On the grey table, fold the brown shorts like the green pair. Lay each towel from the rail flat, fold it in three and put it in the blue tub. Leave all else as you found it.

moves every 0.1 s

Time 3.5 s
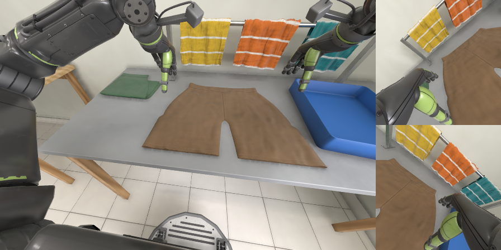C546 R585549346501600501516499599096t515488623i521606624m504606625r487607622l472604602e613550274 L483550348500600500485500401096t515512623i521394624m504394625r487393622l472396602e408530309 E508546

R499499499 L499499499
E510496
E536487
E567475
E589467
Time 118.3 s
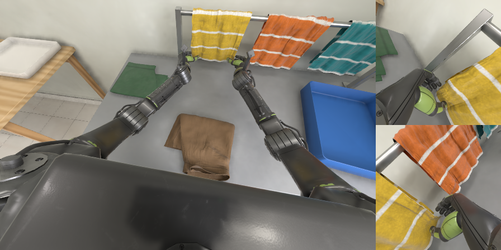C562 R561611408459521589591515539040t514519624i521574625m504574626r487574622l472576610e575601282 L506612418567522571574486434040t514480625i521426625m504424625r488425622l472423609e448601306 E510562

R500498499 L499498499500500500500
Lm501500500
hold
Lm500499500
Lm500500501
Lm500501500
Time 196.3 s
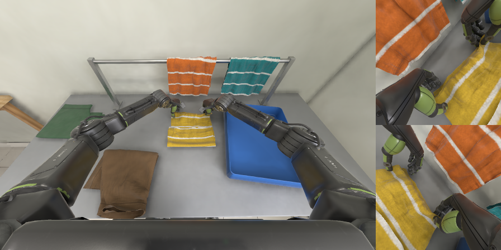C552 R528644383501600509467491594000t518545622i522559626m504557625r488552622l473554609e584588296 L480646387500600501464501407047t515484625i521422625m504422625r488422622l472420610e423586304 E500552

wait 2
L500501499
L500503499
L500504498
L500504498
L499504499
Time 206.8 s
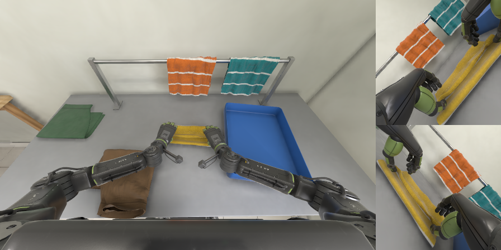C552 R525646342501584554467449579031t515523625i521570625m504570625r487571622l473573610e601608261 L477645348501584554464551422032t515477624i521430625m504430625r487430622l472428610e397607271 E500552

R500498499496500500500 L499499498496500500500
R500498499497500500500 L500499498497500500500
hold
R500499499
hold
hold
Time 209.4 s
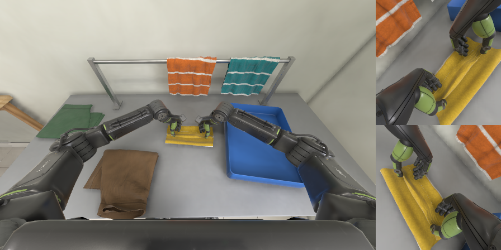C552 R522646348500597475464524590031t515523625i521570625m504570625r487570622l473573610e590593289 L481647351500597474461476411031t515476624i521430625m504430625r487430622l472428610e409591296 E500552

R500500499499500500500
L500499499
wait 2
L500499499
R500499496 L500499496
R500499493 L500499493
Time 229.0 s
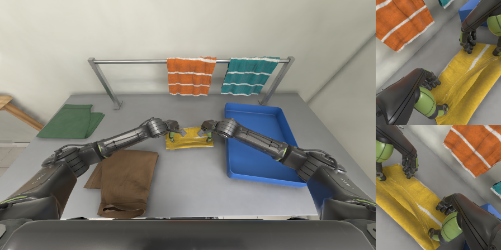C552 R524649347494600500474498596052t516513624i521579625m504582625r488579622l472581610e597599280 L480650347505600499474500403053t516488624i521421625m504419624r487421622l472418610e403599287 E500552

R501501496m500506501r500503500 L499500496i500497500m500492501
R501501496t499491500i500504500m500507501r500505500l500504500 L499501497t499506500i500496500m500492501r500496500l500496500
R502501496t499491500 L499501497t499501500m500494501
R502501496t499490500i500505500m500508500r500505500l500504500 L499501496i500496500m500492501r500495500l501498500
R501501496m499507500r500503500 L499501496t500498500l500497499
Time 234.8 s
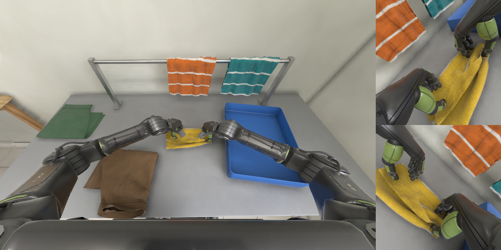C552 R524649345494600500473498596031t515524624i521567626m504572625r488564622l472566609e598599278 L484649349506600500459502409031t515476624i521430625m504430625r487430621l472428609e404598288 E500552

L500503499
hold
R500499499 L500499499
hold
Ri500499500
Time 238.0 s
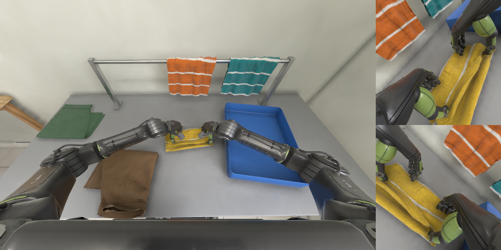C552 R524650345494600500474498596061t515507623i521582626m504585625r488582621l472585610e598599278 L483649346506600500459502409060t515492624i521418625m504416625r487418622l472416609e403599287 E500552

R500501499l500503500 L498501496t499507500m500493500r500497500l500498500
Rt500494500i500505500m500508500r500505500l500505499 L498501496t499508500i500496500m500496500r500495500l501497500
Rm500507500 L498501496m500501500
R501500499t500496500i500505500m500508500r500505500l500504499 L498501496t499508500i500495501m500500501r500495500l500495499
R501500499t500501501i500503500 L498501496i500496500
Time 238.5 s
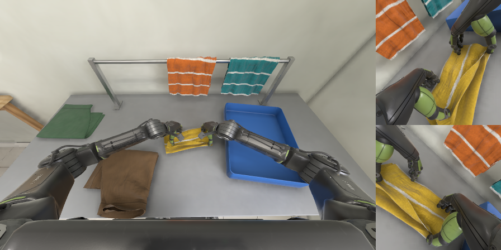C552 R524650345494600500473498596076t515500624i521589626m504593625r488589622l472591609e598599278 L482649345506600500459502409072t516499624i521412625m504411625r487412622l473412609e402599286 E500552

Rt500503501 Li500498500m500499500
R500501499r500497500l500498501 L499501497t499502500m500501500r500503500l500501501
Rt500508501i500497500m499498501l500497501 Lt499490501i500504501m500503500r500505500l500504501
Rt501513500i500494500m499495500 Lt500481500i500508500m500505499
Rt501516499i500492500m499494500 Lt500477499i500510500m500505499
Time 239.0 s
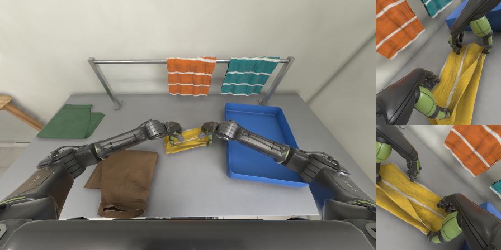C552 R524650345494600500473498596068t515508625i521587626m504595625r488588622l472590609e598599278 L482649344506600500459502409067t515495625i521414626m504413625r487414622l473413609e401599286 E500552

R501500499t500511499i500495500m500495500 L499501500r500501500
R500496498t500501500i499500500r500501500l500501500 L499497499t500495500i500500501m500499500r500499500l500498500
R500490497t499490501i500506500m500500501r500503500l500503499 L499492498t500510501i500492500m500495501r500495500l500497499
R501484497500498500500t499485501i500508500r500505500l500504499 L499486496501501500500t499518500i500489500m500493501r500493500l500495499
R502481497501495499500t500488500i500507500 L498482494501504501500i500491499
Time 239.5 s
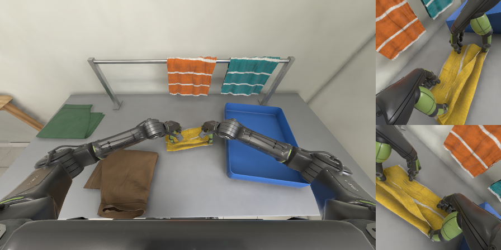C552 R525646343494600500473499596066t515509625i521588626m504591625r488590622l472592608e599598278 L482646343506600500459502409063t515490625i521413626m504411625r487410622l473410609e400598285 E500552

R502479497501490499500 L496480493500507501500m500497500
R503479497500487499500 L493480493500510501500l500499499
R504480497500486499500 L490481493501511502500
R505481497500486498500 L489481493501511502500
R507483498500486498500 L487482492500511501500l500501501
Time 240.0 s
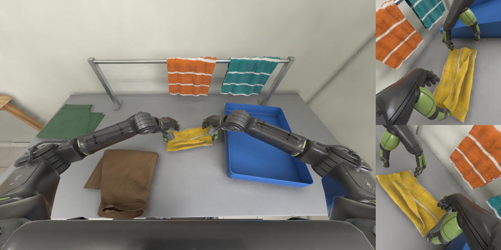C552 R527636342497600499451499587074t515502625i521592626m504592626r488592622l472594608e604590280 L477636340503600500443502418074t515498624i521408625m504408625r487408622l472407607e393590285 E500552

R508484498501486499500 L484484491500511501500
R508486498501487499500 L483486491500510502500
R507489499500489499500 L484488492500508501500l500499500
R506493499500491499500 L487492494500506501500
R505495499500494499500 L491495496500505501500
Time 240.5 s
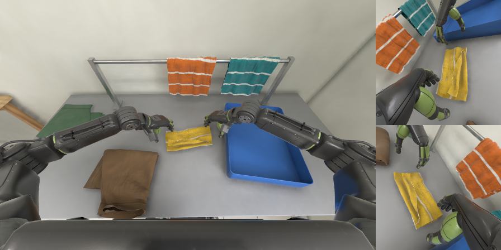C552 R531629342500600500432500574074t515502625i521592626m504592626r488592622l472594608e609583279 L469630336500600500430500429074t515498624i521408625m504408625r487408622l472408608e385583281 E500552

R503497499500497500500 L496497498
hold
L500499499
hold
R499499500t500505500i500494500m500493500r500493500l501490502 Lt500493500i500508500m500507500r500507500l500507501
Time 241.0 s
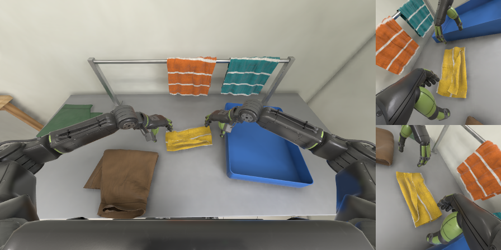C552 R532629342500600500431500572074t515502625i521592626m504591626r488592622l472593608e609583279 L468629335500600500428500430074t515498624i521408625m504408625r487408622l472408608e384582281 E500552

R499499502500497500500t500510500i500489500m500488500r500488500l501484502 L500500501500502500500t500488500i500512500m500512500r500512500l500512501
R498499504500494500500t500510500i500490500m500488500r500488500 L501500504500505500500t500488500i500512500m500512500r500512500l500511500
R497500506500491500500t500510500i500489500r500490500l500497500 L503501506500507500500t500495500i500502500l500503499
R496501508500488500500t500508500i500496500m500495500r500495500l500499500 L505502507500508500500t501491499i500505499m500502499r500506500l500502499
R496502510500486500500t500502500i500495500m500496500r500497500e492497511 L505503508500510500500t500497500i500505500m500504500l500502500
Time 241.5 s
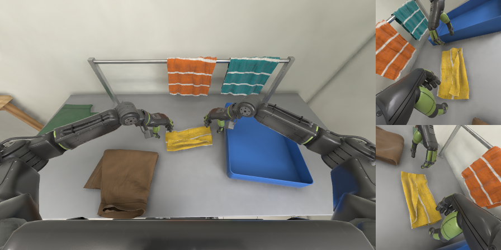C552 R530630346500600499420501560046t515517625i521578626m504577626r488577622l473579610e607582282 L469630339500600500421500439046t515483624i521422625m504421625r487423622l473421609e386582283 E500552

R495503510501484501500t500503500e490497512 L505504509500511500500t500497500i500505500
R495504510501484501500t500503499i500496499r500499500 L506506508500511500500t500490499i500505500m500504500
R495506509500484500500t500509498i500495499m500497499 L506506508501511500500t502476495i500511498m500507498
R496506508500484500500t500501500i501500500m500500499 L506507507501512499500t500495500i500503500m500502500
R496506507501484500500m500501500 L505508507500512499500t499509502i500496501m500498501
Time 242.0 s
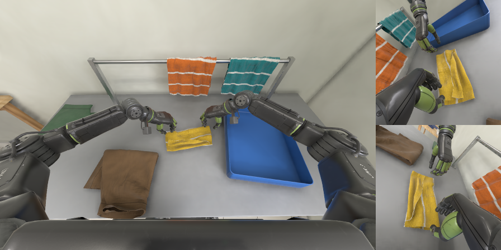C552 R528633351500600499405500533037t515521624i521573625m504574625r488576622l473578610e600583288 L472634343500600500409500458025t516469623i521431625m504428625r487424622l473422609e390583287 E500552

R496507506501484500500 L506508506500511500500
R496508506500484500500i500501500 L506509505500511500500t500509501m500498500
R496511506500484501500t500499500 L506511505500510500500
R497513506501485501500 L507512505501510499500e512504508
R497514504501486501500 L506512503501509499500
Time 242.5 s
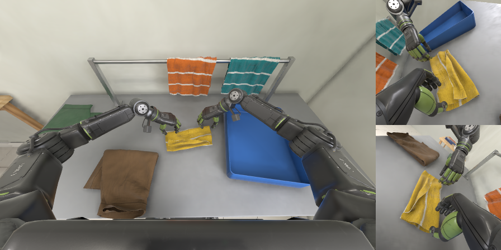C552 R526640355499600500400499503041t515519625i521575625m504575625r488576622l473578610e591585294 L476641347501600501403501477042t515482625i521425626m504425625r487424622l473422609e397585291 E500552

R497514503500487501500 L505511502500508499500
R498511501500490500500 L505509501500506499500
R499507500501493500500 L503506501501504500500
R500503500 L502502500
L501500499500501500500
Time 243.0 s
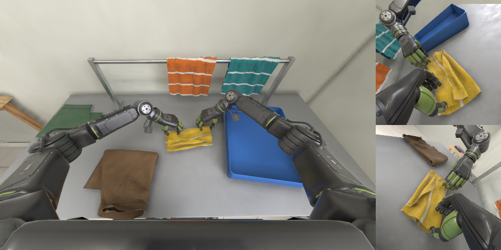C552 R525644356498600500401498489041t515518625i521575625m504575625r488576622l473578610e584587297 L478645348502600501401502486042t515482625i521425626m504425625r487424622l473422609e401587293 E500552

L500499499
hold
hold
hold
L499498499
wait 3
R500500499 L500500500
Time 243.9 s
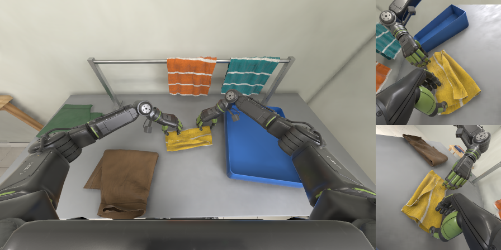C552 R525644356498600500401498490041t515518625i521575625m504575625r488576622l473578610e584587297 L477645348502600501401502486042t515482625i521425626m504425625r487424622l473422609e401587293 E500552

R500502499 L500501500
R499503499 L500503499
R499504499 L500504498
R499504498 L500504498
R500504498 L500505499
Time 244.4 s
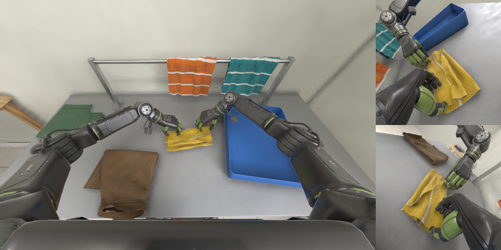C552 R525647356498600500401498490041t515518625i521575625m504575625r488576622l473578610e583588297 L477647348502600501401502486042t515482625i521425626m504425625r487424622l473422609e401588293 E500552

R500504499500500501500 L500505499
R500504499 L500504498500500499500
R499504499 L500503499
L500502499
R500501499 L500501499
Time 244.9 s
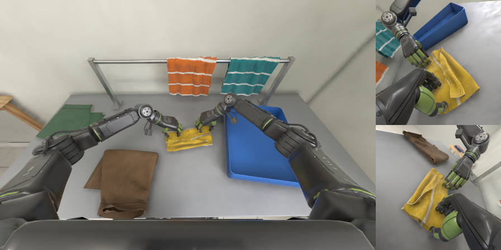C552 R524649356497600500401497490041t515518625i521575625m504575625r488576622l473578610e582589297 L477649348503600500401503486042t515482625i521425626m504425625r487424622l473422609e402589292 E500552

hold
hold
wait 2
R500501499 L500501499
R500502498r499499500
R500502498 L500502499t499500500
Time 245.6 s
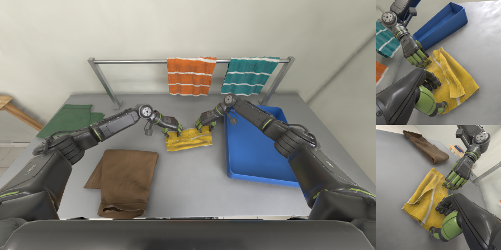C552 R524650356497600500401497490042t515518624i521575625m504575625r487576622l473578610e582590297 L477649348502600501401502486041t515481625i521425626m504425625r487424622l473422609e402590293 E500552

hold
R500503499
L500502499
Rt500501500
Rr501500500
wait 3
R501502499 L500503499500500501500
